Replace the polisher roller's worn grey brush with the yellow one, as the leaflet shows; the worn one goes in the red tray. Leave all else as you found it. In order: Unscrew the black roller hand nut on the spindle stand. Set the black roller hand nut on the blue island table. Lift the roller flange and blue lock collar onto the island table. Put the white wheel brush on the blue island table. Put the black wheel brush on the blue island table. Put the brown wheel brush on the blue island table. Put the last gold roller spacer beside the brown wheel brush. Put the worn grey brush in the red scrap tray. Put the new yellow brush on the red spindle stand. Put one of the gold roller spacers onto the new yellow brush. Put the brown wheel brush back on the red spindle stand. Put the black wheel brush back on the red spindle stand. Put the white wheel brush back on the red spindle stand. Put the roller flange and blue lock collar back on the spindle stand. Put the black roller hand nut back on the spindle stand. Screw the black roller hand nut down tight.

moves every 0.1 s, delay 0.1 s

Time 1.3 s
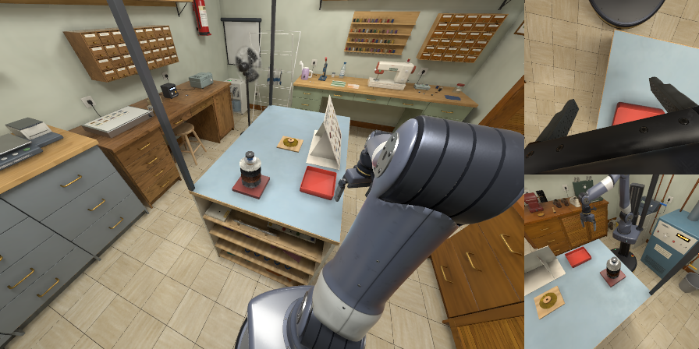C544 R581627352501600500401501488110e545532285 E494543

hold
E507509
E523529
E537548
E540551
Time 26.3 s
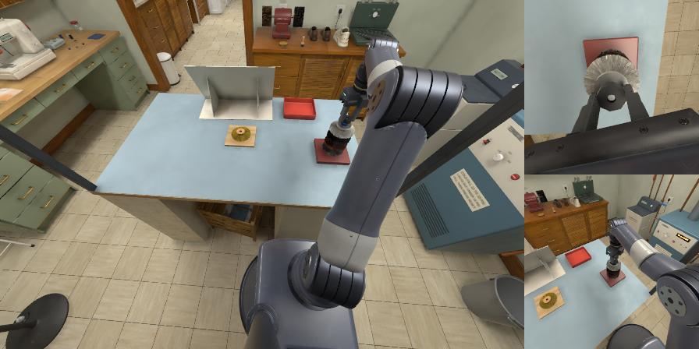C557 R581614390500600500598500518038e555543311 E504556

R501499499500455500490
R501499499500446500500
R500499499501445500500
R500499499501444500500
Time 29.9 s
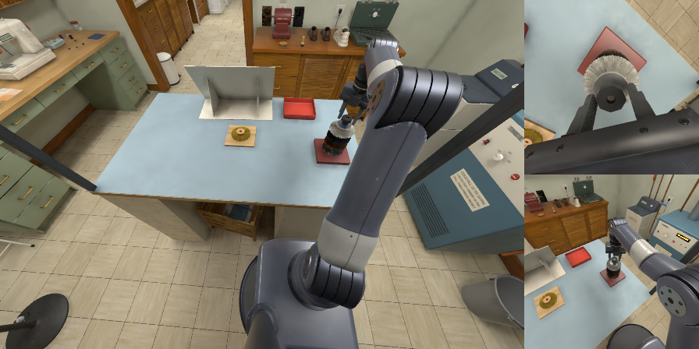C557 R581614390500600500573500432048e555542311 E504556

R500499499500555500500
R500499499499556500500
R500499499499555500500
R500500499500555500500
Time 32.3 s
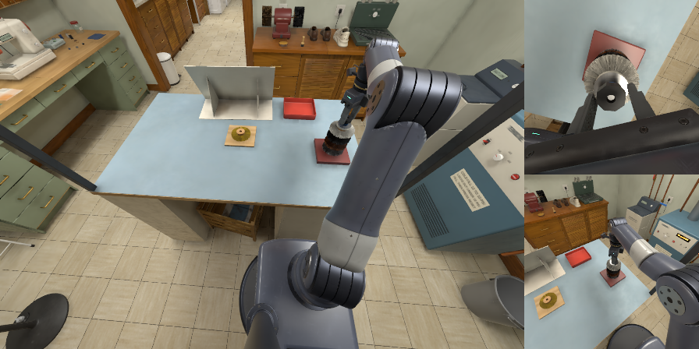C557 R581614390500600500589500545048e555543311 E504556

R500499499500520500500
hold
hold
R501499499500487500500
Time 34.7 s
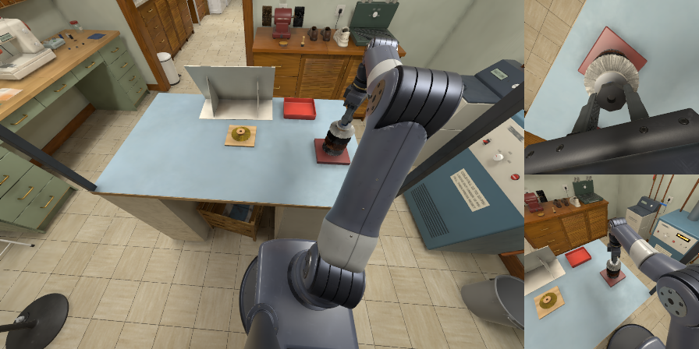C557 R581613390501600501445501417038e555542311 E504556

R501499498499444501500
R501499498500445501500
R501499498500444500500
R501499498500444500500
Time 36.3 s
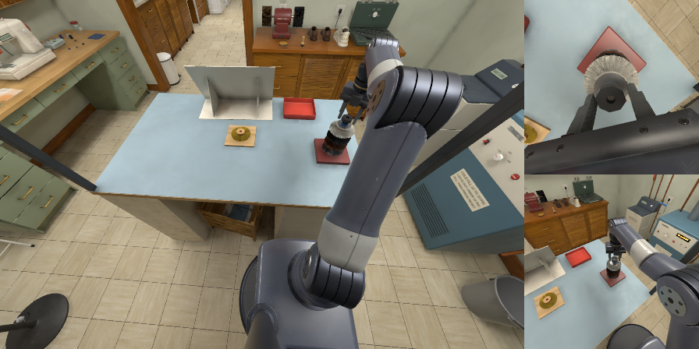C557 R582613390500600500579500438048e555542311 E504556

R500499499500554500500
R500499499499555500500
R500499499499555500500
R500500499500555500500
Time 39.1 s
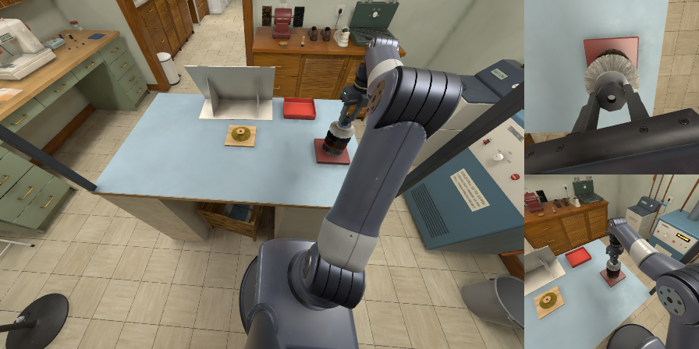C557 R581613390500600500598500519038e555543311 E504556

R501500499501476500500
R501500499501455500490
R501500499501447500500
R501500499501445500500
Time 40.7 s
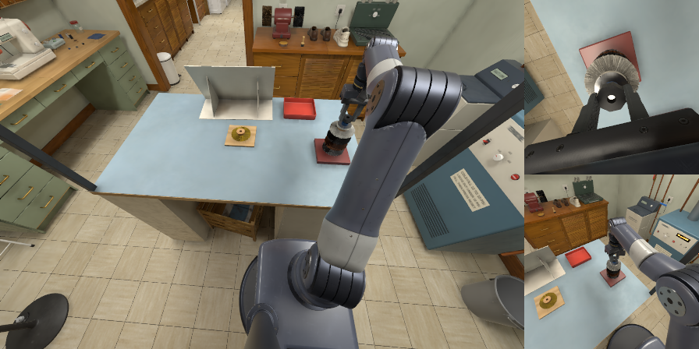C557 R581613390501600500400501497038e555542311 E504556

R501500498500444501500
R501500498500444501500
R501500498500444501500
R501500498500444501500
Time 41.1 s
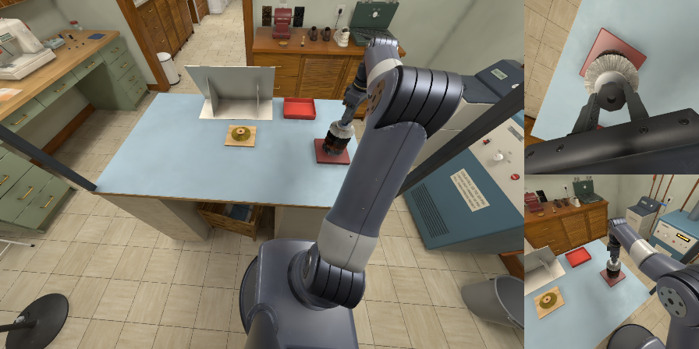C557 R581613390501600501444501417038e555542311 E504556

R501500498500443501500
R501500498499444501500
R501500498499444501500
R501500498500444501500
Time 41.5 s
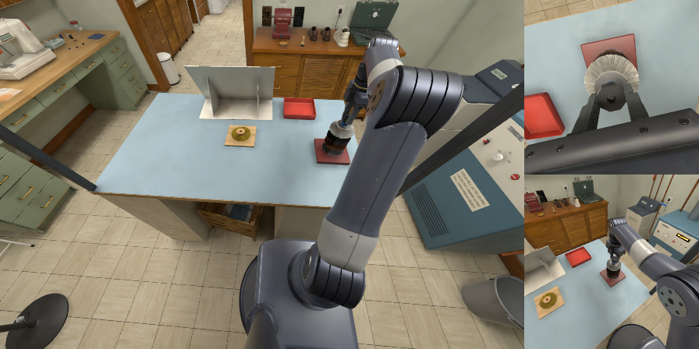C557 R581613390500600501525500403038e555542311 E504556

R501500498500444500500
R501500499500448500500
R501500499500467500500
hold
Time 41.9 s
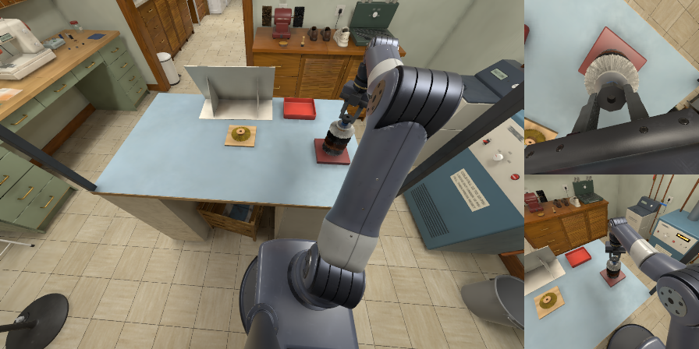C557 R581613390500600500580500440038e555542311 E504556

hold
hold
R501500499500500500510
hold
hold
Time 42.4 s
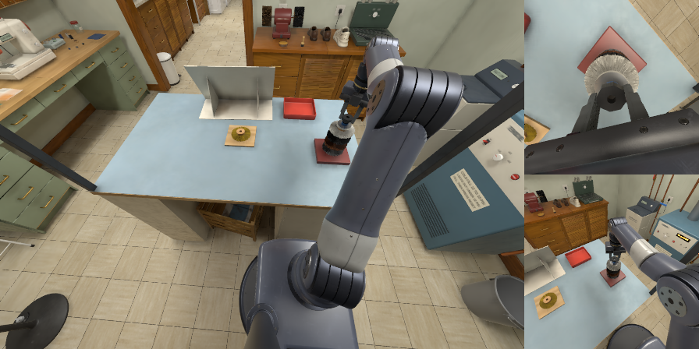C557 R581613390500600500582500443040e555542311 E504556

hold
R500499499500513500500
R500499499500536500500
R500499499500552500500
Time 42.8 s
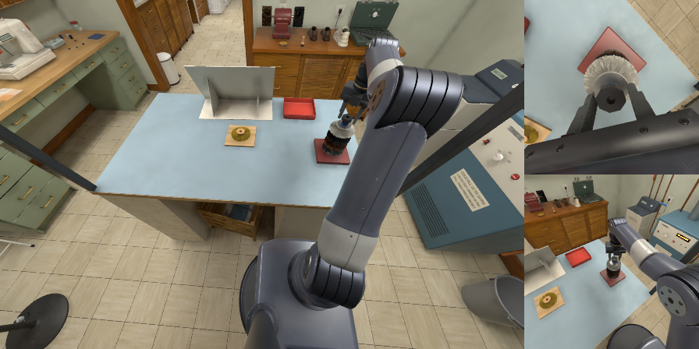C557 R582613390500600500578500437048e555542311 E504556

R500499499499556500500
R500499499499557500500
R500500499500557500500
R500500498500557500500
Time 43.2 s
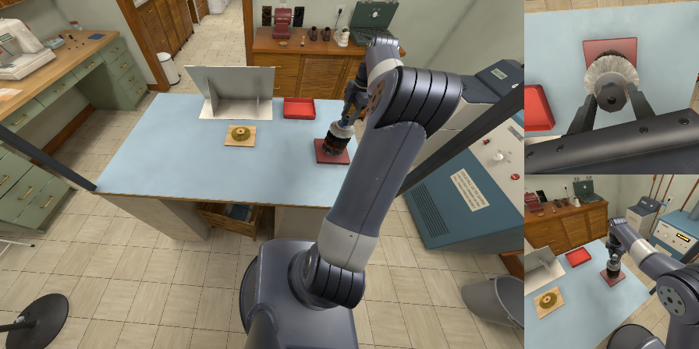C557 R582613390500600500507500400048e555543311 E504556

R500499499500557500500
R500499499500557500500
R500499499499557500500
R500499499499557500500
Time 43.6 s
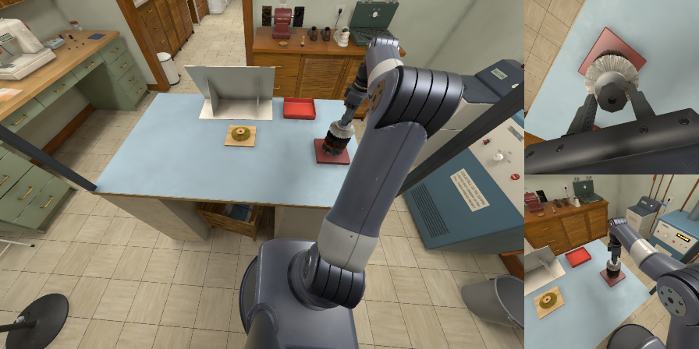C557 R582613390500600500420500439048e555543311 E504556

R500500499500556500500
R500500499500557500500
R500499499499557500500
R500499499499557500500
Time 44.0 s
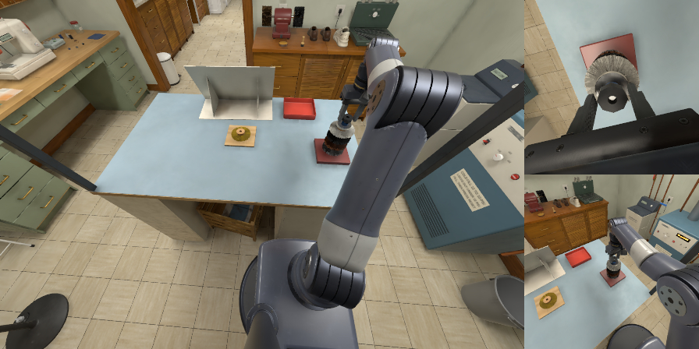C557 R582613390500600500402500521048e555543311 E504556

R500499499500558500500
R500499499500557500500
R500499499500557500500
R500500499500544500483
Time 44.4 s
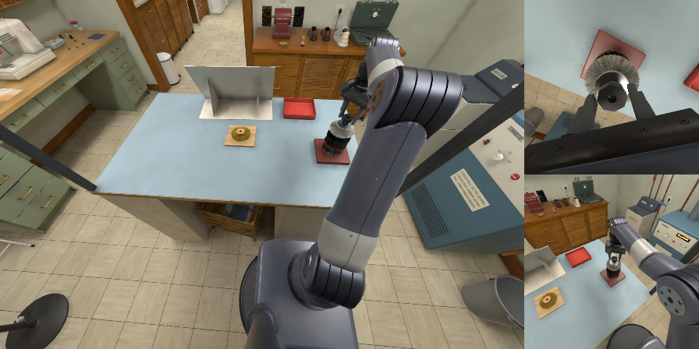C557 R582613390500600500454500589048e555543311 E504556

R500500499500521500500
R500499499
hold
R500499498500487500500
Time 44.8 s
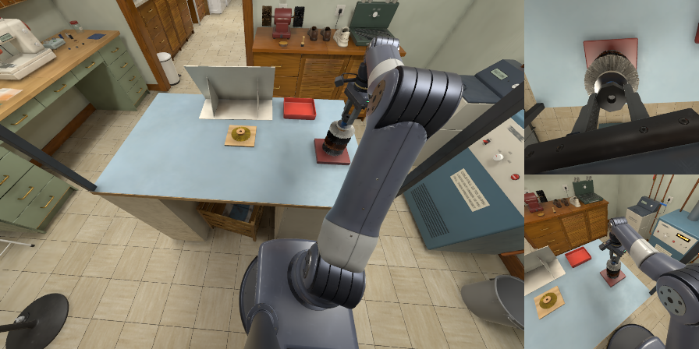C557 R581613390500600500482500598038e555543311 E504556

R500499498500466500500
R500499498500451500490
R500499498500446500500
R501499498501445500500
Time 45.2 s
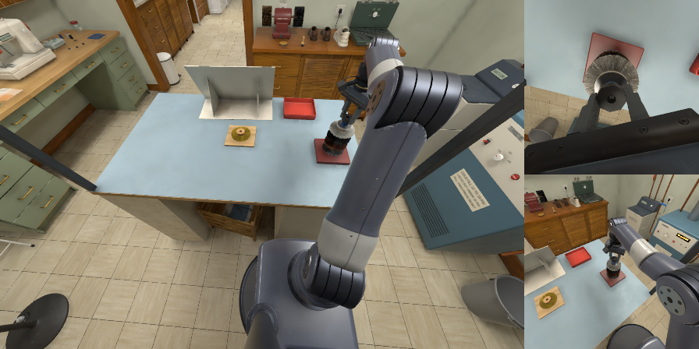C557 R581613390500600500434500575038e555543311 E504556

R501499498501445500500
R501499498501445500500
R501499498501445500500
R501499498501445501500
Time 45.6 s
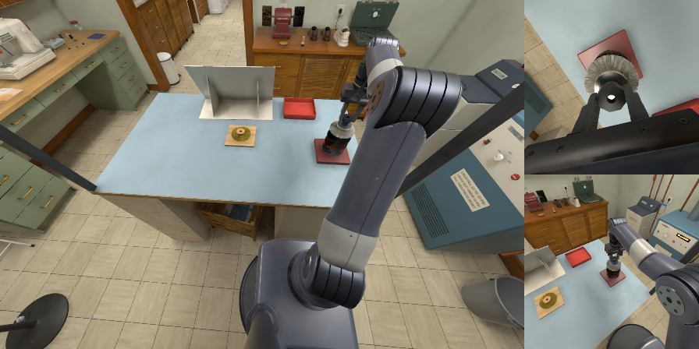C557 R581613390500600499400500502038e555543311 E504556

R501499498501445501500
R501499498501446501500
R501499498501445501500
R501499498500445501500
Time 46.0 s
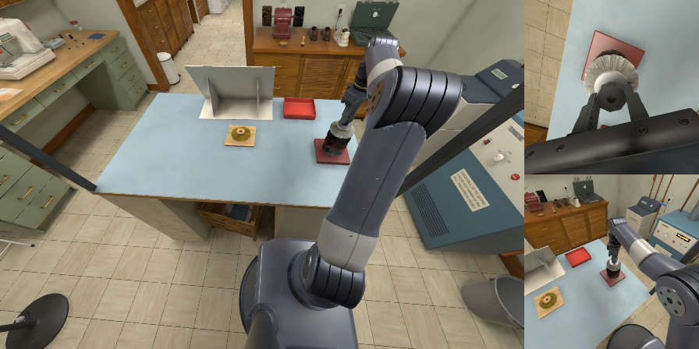C557 R581613390501600500431500427038e555542311 E504556

R501499498500445501500
R501499498501445501500
R501499498501445501500
R501499498500445501500
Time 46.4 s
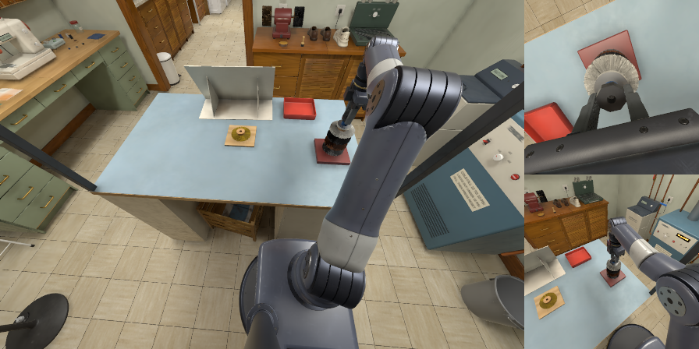C557 R581613390501600500507500400038e555542311 E504556

R501499499500445501500
R501499499501457501500
R501499499500479501500
hold
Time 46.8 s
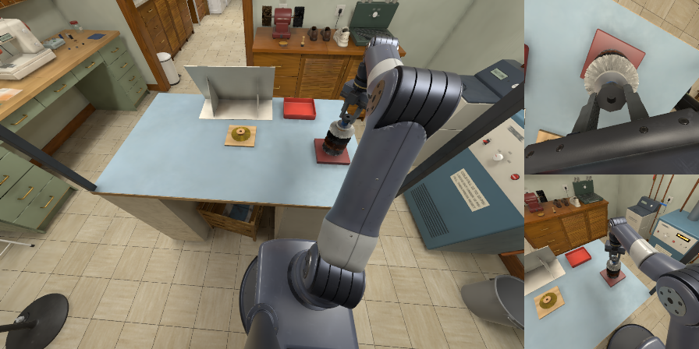C557 R581613390500600500569500427038e555543311 E504556

hold
hold
R501498499
R501496499
R501496499
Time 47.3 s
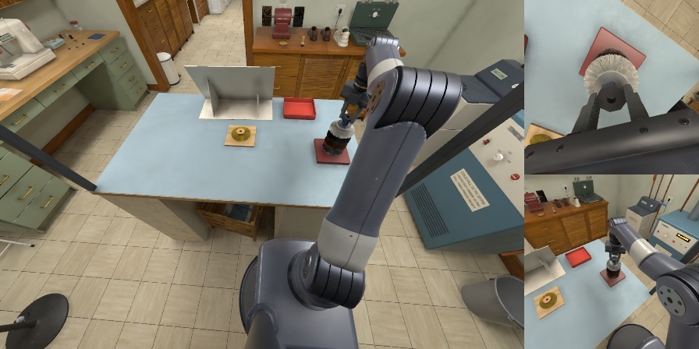C557 R581612390500600500570500428038e555543311 E504556

hold
hold
R501486499
R501476497501502500500
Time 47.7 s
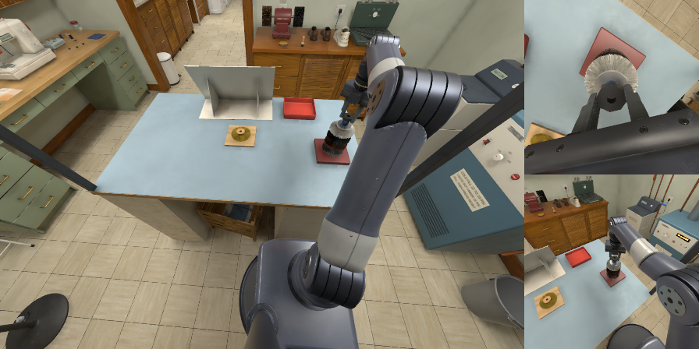C557 R581612390500600500570500428038e555543311 E504556

R501483489501514500500
R501496481500527500500
R501505475499534500500
R502509473499537500500
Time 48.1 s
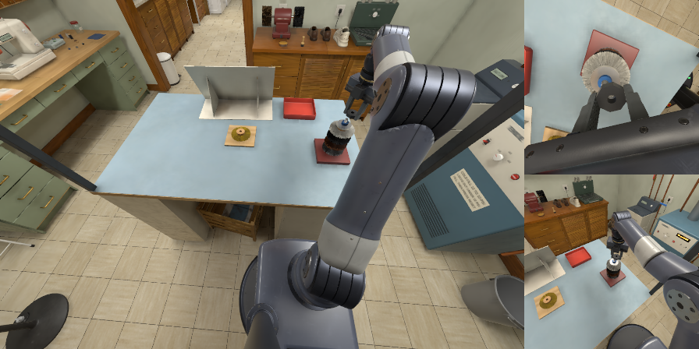C557 R582606385500600500547500412038e554538304 E504556

R502510473500539500500
R502510473500539500500
R501510473499539500500
R502510472499539500500
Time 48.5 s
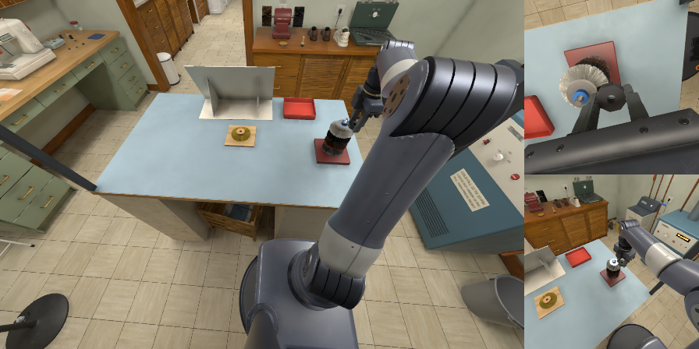C557 R583610375500600501497501400038e553534298 E504556

R502510473499538500500
R502511473500539500500
R502514473500539500500
R502518474499538500500
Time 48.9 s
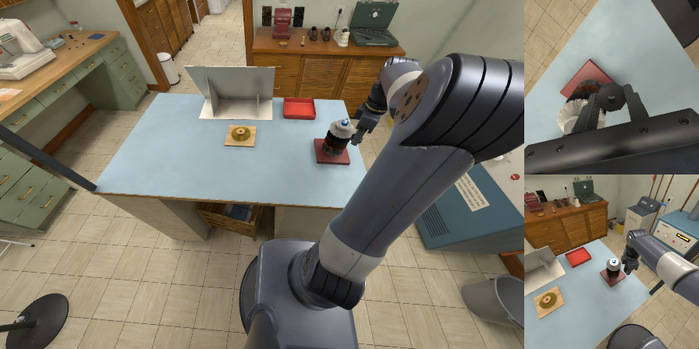C557 R584616363500600500441500419038e552530289 E504556

R501530476499534500500
R501541479500529500500
R501548486500519500500
R501551493500510500500
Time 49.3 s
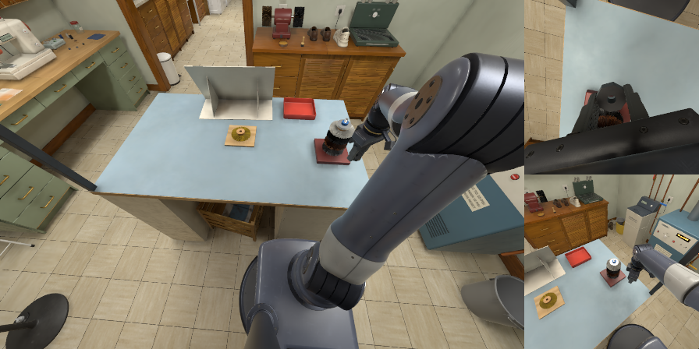C557 R584632352500600500407500462038e553530288 E504556

R500553497
R500551499500501499500
R500541499
R500530499
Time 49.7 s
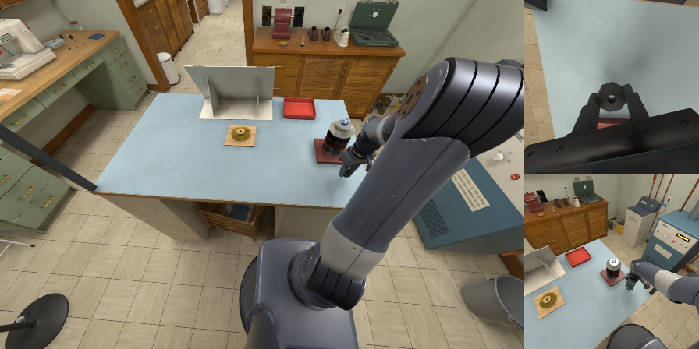C557 R584652351500600500405500468038e557535297 E504556

R500516499
hold
hold
hold
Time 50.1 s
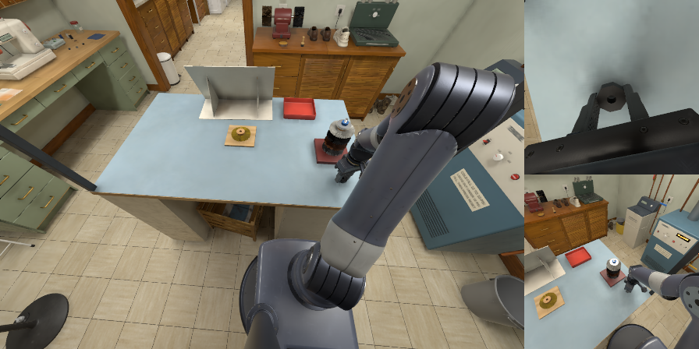C557 R584661351500600500405500468038e560538302 E504556

hold
R500502500
R500504500
R500505499
R500505499
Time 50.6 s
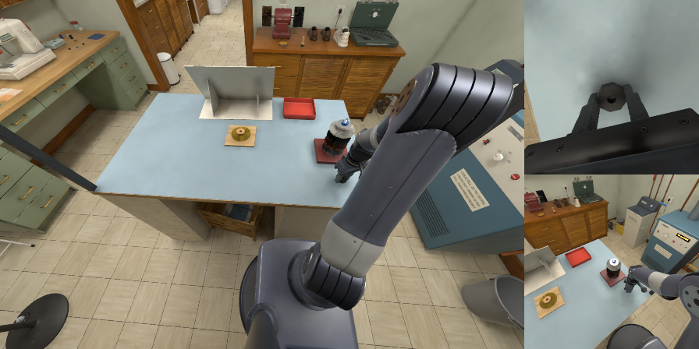C557 R584662351500600500405500468038e560538303 E504556

R500499499
hold
hold
hold
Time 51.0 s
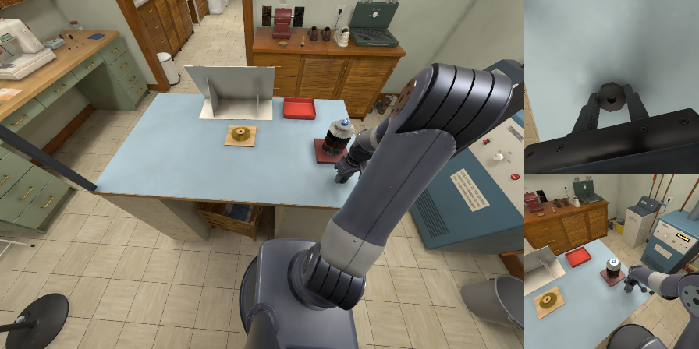C557 R584662351500600500405500468038e560538303 E504556

hold
hold
R500500500500500500514
hold
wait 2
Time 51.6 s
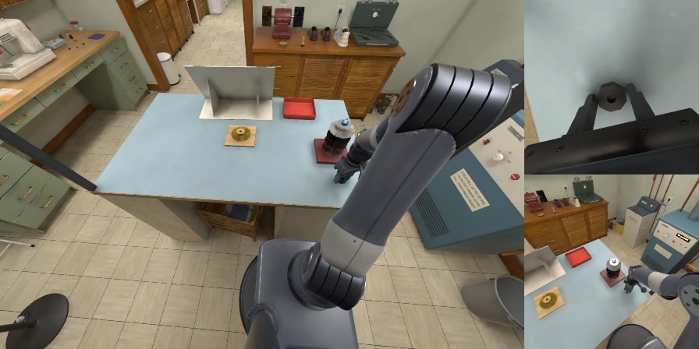C557 R584662351500600500405500468051e560539303 E504556

hold
hold
R500485499
R500469500500501501500
R500457501501504501500
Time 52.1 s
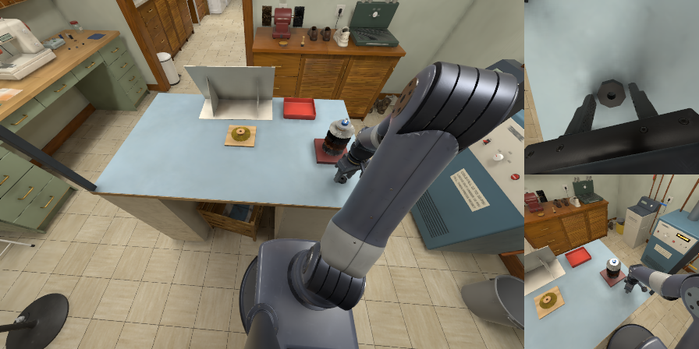C557 R584657351500600500405500468052e559537301 E504556

R500451502501508502500
R499452504501514504500
R499458506501520505520
R499467509502528507500
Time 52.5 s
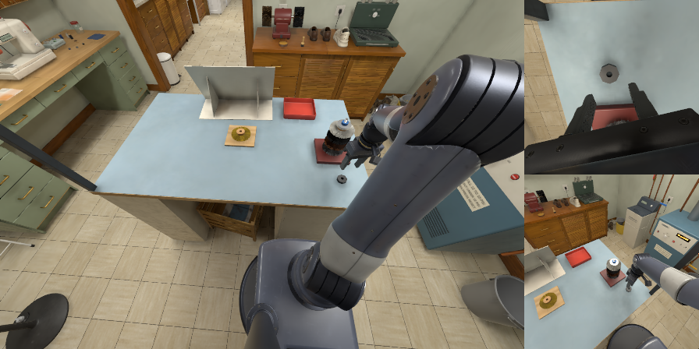C557 R584637352496600502401497484052e555531291 E504556

R499474512503534509500
R499481513503537509500
R499487513503538509500
R500489513503538510500
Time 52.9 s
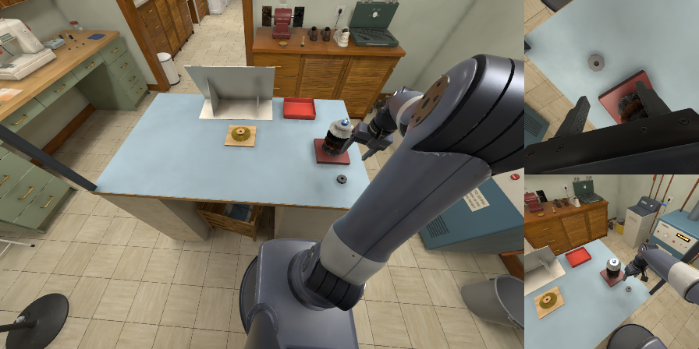C557 R583626358486598513411482542072e554530286 E504556

R501489513503537511500
R500489513502537512500
R499489513502537513500
R500489513501536514500
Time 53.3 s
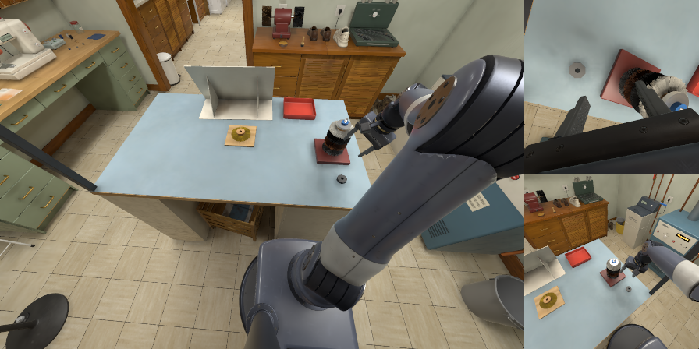C557 R583621364479594526452467581072e555529285 E504556

R500489513501535515500
R500489514500535516500
R500488513500535517500
R500488513500534518500
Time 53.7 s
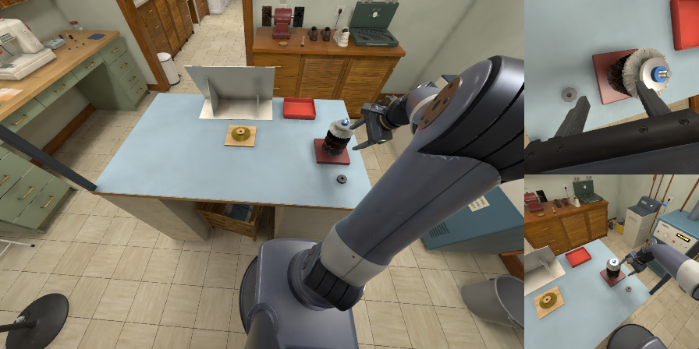C557 R583617370475589537502462592072e555529284 E504556

R500488513500534519500
R501488514500533521500
R501488514500533521500
R501488514501533521500
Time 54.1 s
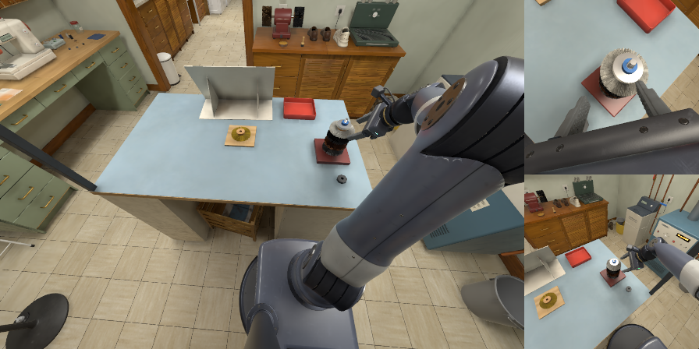C557 R583611377472580553564474573072e556529283 E504556

R501487513501532521500
R502488511501529520500
R501491510501525517500
R501494506501515510500
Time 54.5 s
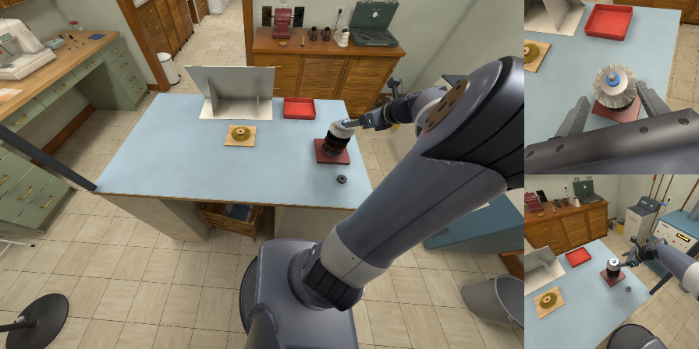C557 R584606382476571566593498536072e554528282 E504556

hold
R500500499
hold
hold
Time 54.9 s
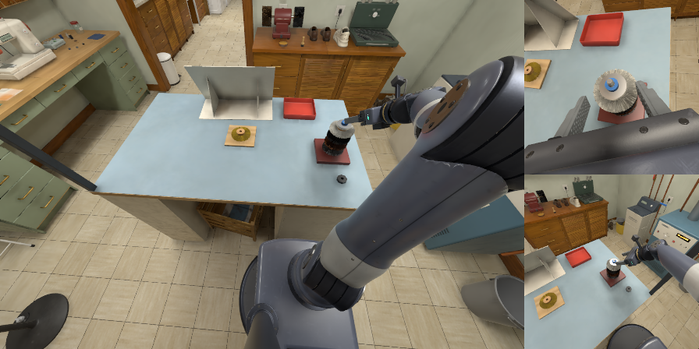C557 R584606383477570567594500533072e554528281 E504556

hold
hold
R499500500
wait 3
R498508505499500500495
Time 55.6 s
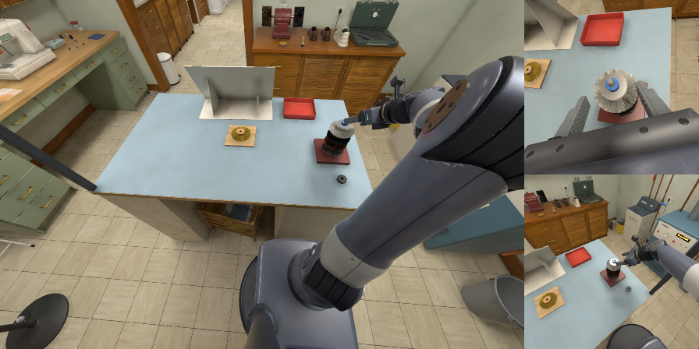C557 R584606383477570567594500533072e554528281 E504556

R496516512
R494519515
R494519515
R495517513
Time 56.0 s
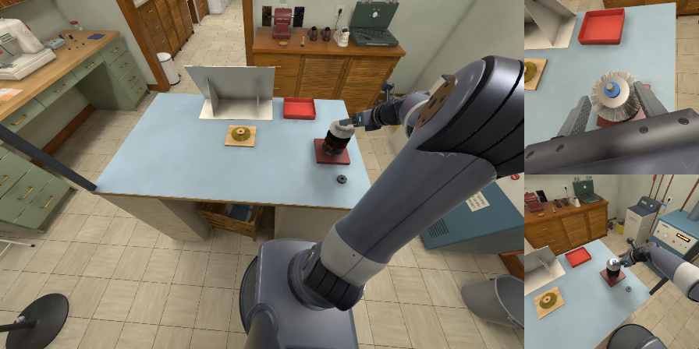C557 R582613388477571566594500533067e556530286 E504556

R496514511
R498508506
hold
R500500499
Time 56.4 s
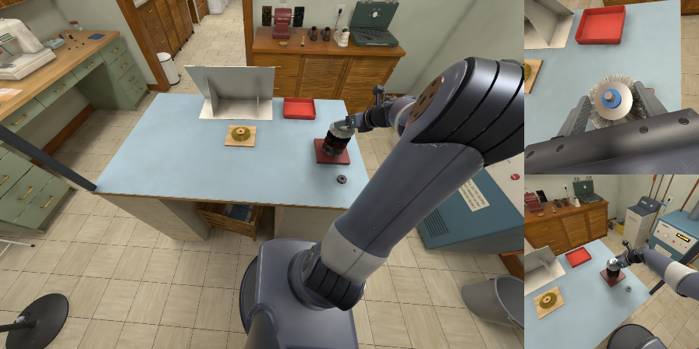C557 R580618392477571566594500533067e558532291 E504556

R500500499500501500477
hold
hold
R500499499
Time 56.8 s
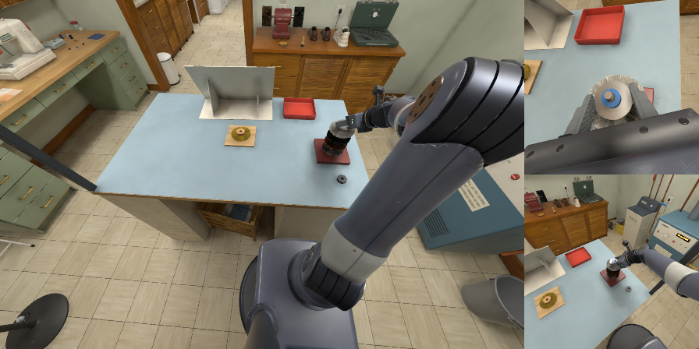C557 R580618392477571567595500532051e557532291 E504556

hold
hold
R500489499
R500478499500500500490
R500468499
